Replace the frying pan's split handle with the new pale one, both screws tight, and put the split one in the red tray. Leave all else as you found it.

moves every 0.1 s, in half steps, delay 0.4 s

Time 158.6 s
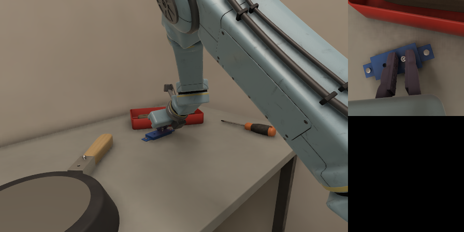C518 R485572432457570557580500560013e504486338

hold
R500498500
R500496500
R501492501
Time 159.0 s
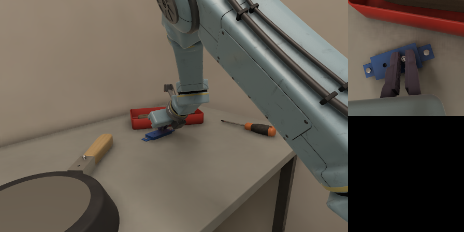C518 R485572432457570557580500560008e504486338

R501488501
R500482500
R500480500
R500486500
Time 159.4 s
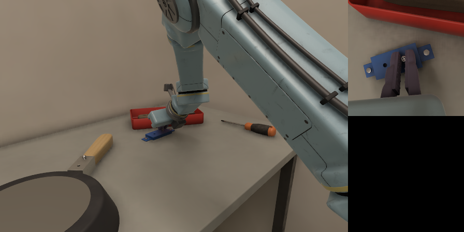C518 R485571432457570557580500560008e504485338

R500494500
hold
hold
R491478483500504500500
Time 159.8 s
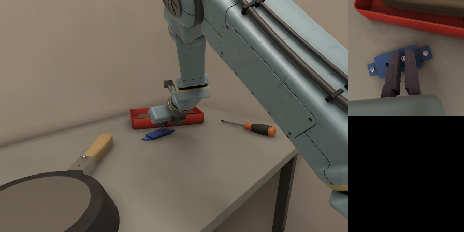C518 R485568432457570557580500560008e505484337

R479460464499508499500
R464464436497512497500
R449482417496516496500
R443490406496514496500
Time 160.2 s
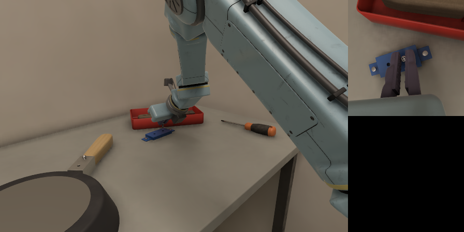C518 R485567432457570557580500560008e506483337

R442490401496510499500
R443488403
R440488403499500499500
R437488400500492500500e502482433
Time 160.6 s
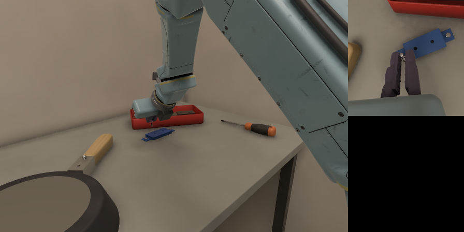C518 R476560417464572560585500552008e504476323

R437488400501486501500e498486432
R437488400501478501500e496490431
R439490404503474503500e497496434
R441492408503474503500e494500437
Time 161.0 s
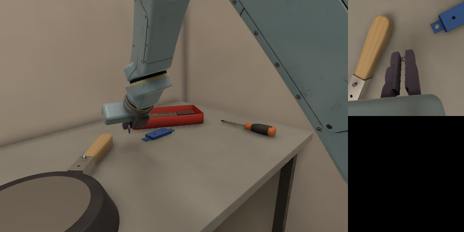C518 R463557396465572560586500550008e505470308

R448500418504474501500e487506444
R466522449501482501500e468520456
R484540479501492501500e452534469
R494530497
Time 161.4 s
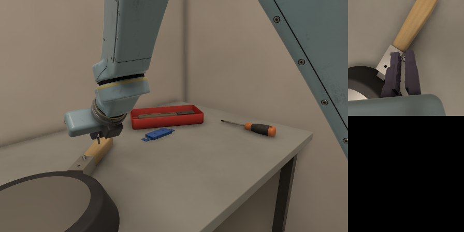C518 R449555375455571554577500564008e504467293

hold
hold
hold
R496510507
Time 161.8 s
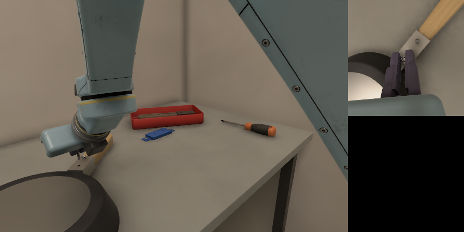C518 R443560365449570550570500572008e498471283

R493518513
R493520510
R497514503
R500510500
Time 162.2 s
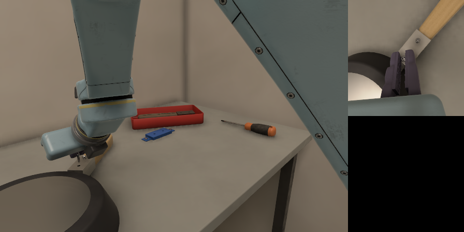C518 R443560365448569550570500572008e496472282

hold
hold
hold
R499504499
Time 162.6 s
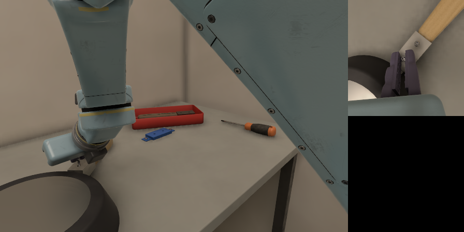C518 R442564367448570550570500572008e492476283

R500510497
R500510497
R500506500
R500504500
R500504500
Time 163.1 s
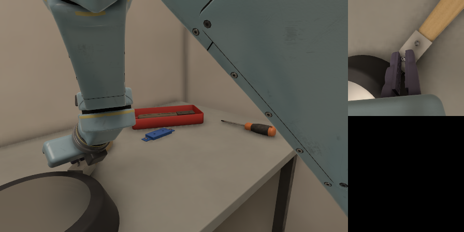C518 R442565367448569550570500572008e492476283

hold
hold
R500502500500500500510
hold
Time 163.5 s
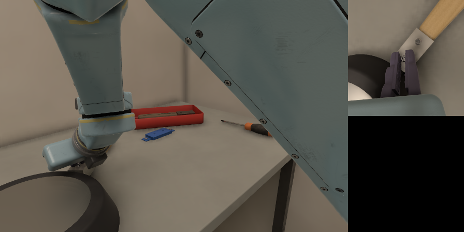C518 R442566367448569550570500572008e490478282

hold
hold
R500498500
R501494501
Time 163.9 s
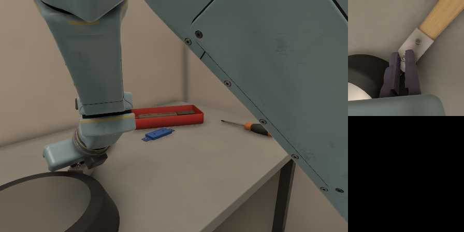C518 R442567367448569550570500572013e490478282

R503480503500500500540
R507456504500500500540
R530452515499500499540
R567468530497500497536
R592488542496500499500
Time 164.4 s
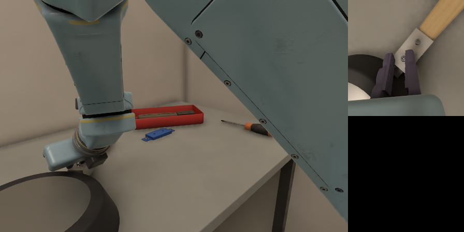C518 R442566367448569550570500572018e490478283

R602494546496500499500
R608496549494498497500
R606496548
R603498548497500497500e531488543
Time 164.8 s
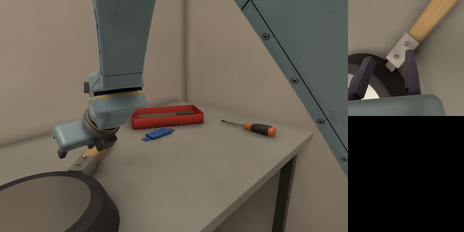C518 R449558370449570550570500572057e500469287

R602496546497500497500e525492543
R603496548e527494547
R605496549e527498550
R603498548e526502552
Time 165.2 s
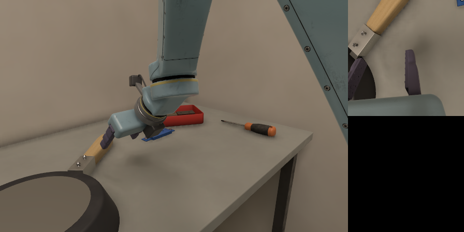C518 R472557380449573547569501573066e510464297

R603496548e526504554
R605494549e526506557
R603494551501502501500e526510560
R602496549503502503500e527514561
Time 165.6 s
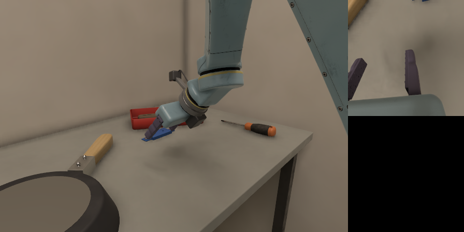C518 R495556391450574546569501573066e516463307

R602496549503502503500e532516563
R603494551503502503500e536518567
R603494551504502504500e540520568
R603494551506502503500
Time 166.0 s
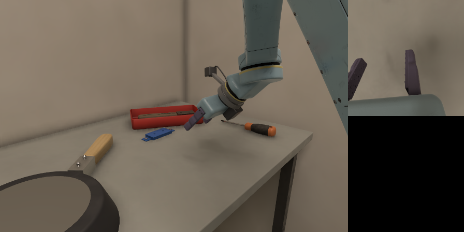C518 R518555401450574546569502572066e521464319

R602494549506502503500
R605494549507502504500
R606494550507502504500
R598500551507502504500
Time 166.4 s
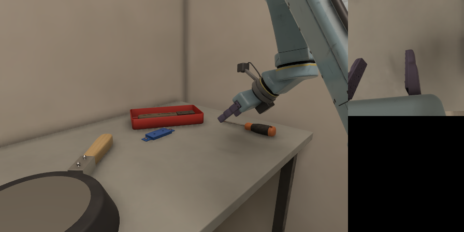C518 R541554412449571548570502572066e529468333

R581510551504502504500
R548524545503502503500
R507538539
R485538527e487530529
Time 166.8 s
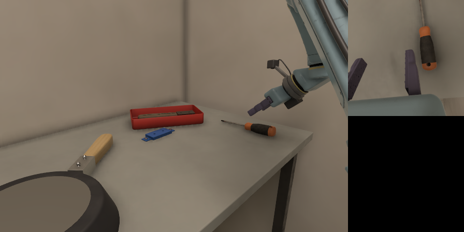C518 R563553422448567552571500571066e542473347

R488520513
R496504502
hold
hold
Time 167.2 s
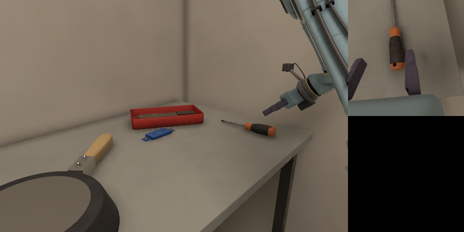C518 R574557432447565554571500570066e550481357

R490520502501502501490
R480540503501504501484
R477544504
R484536502
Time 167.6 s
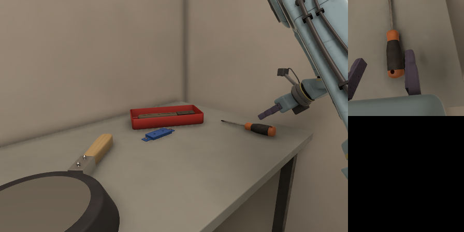C518 R573560434447565554571500570066e549483359

R490530499
R493528499
R496522499
R497520497
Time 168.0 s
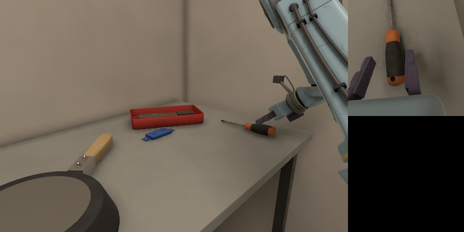C518 R570567434447564555573500569050e547486361

R497514497
hold
hold
R500500500500502500460
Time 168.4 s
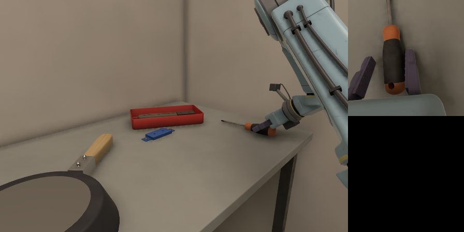C518 R568573434447564556573500569050e546489363

R500500500500502500460
R500500500500500500460
R501500501500500500460
hold
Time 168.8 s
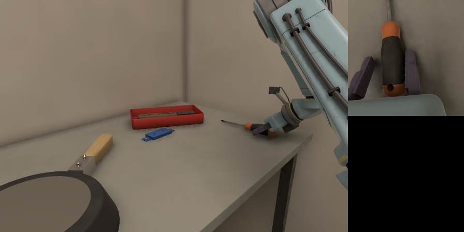C518 R568574434447564556573500569050e546490364

R500500500
hold
hold
R500470500
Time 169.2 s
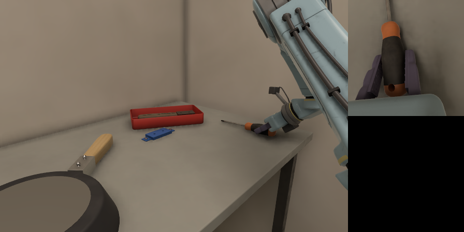C518 R568574434448564556573500568033e546490364

R501438499
R500424497
R500426500
R500428500
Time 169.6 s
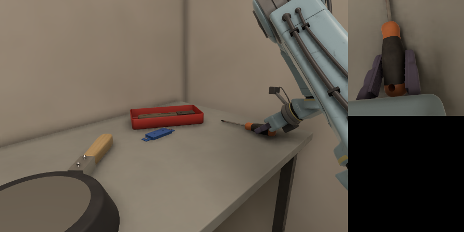C518 R568574434448564556573500568032e546490364

R499428499497504503500e493470466
R493444499492518509500
R487458499488532516500
R481472496484548526500
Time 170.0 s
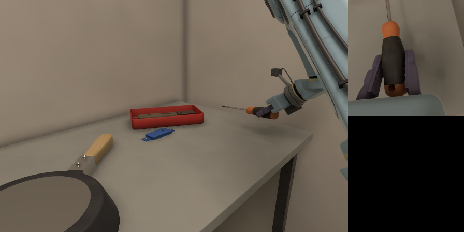C518 R568558434448564556573500568032e546482357

R476482496478558535500
R472484495477568542500
R471482492477574547500
R471480492479576554500
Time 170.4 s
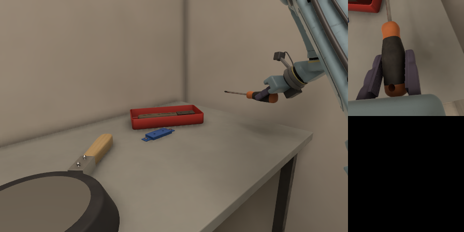C518 R566547433452564560583511554032e543475349

R470480494481576559500
R470482494483574561500
R470482491486572561500e487478455
R470480491486572567500e492480456
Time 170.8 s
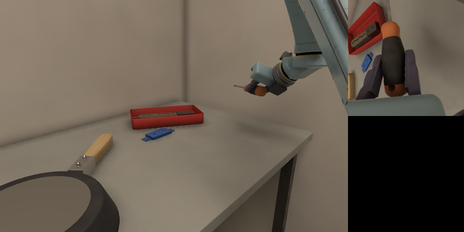C518 R560543432466561571589546503032e538469340

R469482492486570567500e503482459
R469482492488570568500
R467480491489568570500
R469480490489568572500
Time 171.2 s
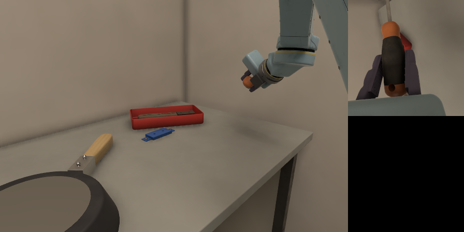C518 R553539431481558579547576456032e535464329

R470482491487568573500
R470484491487564570500
R471482492488562565500
R470484491486564567500
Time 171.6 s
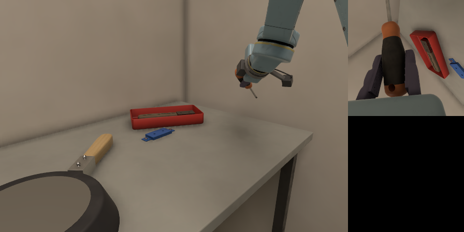C518 R546535429493558581476578442032e537460321

R469484490485566568500
R469486490482566566500
R467486488479566563500
R470486488478568562500
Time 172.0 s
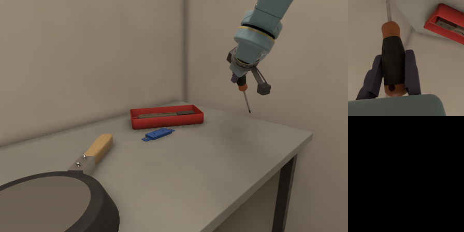C518 R540531427500563577418544464032e545457317

R470486488476570557500
R468486487475572553500
R470486488475572550500
R470486488473574546500
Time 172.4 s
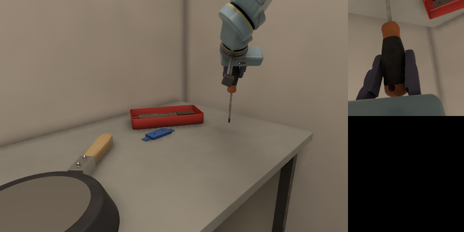C518 R533528424503574567401495510032e547457317

R470488488469576542500
R468488487467576535500
R471486487467576529500
R471486487465576525500
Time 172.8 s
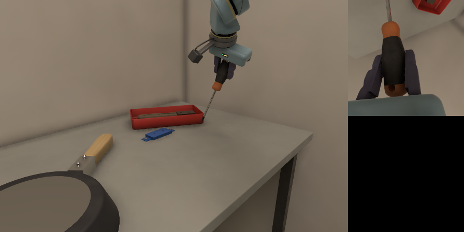C518 R526525422502587550430466563032e544458319

R473486485465574519500
R476490488469568512500
R478494491475558506500
R486516492482542502500
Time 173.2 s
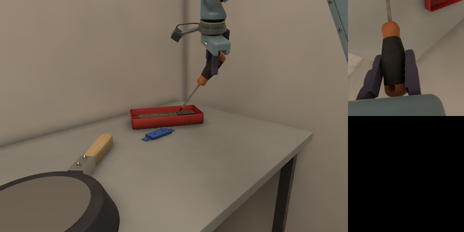C518 R519522418501597526486474596032e538461325

R491542495487526502500
R494564497493514502500
R500570500
R501570499
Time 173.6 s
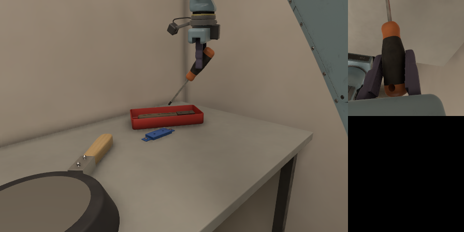C518 R514520416500600505533495594032e532467333

R500566500
R500544500
R500516500
hold
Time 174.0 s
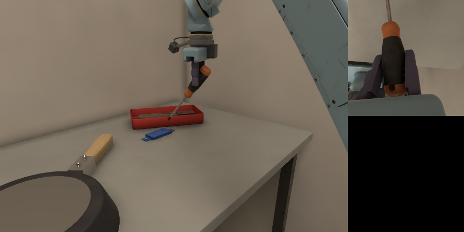C518 R513534415500600500542500591032e529470336

hold
R490516505
R482528510
R478524512
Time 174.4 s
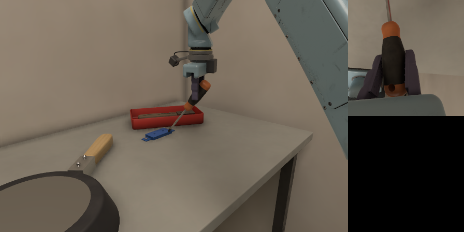C518 R513542415500600501542500591032e528471337

R480506509
R483496506
R482490508500500503500
R476482511503500506500
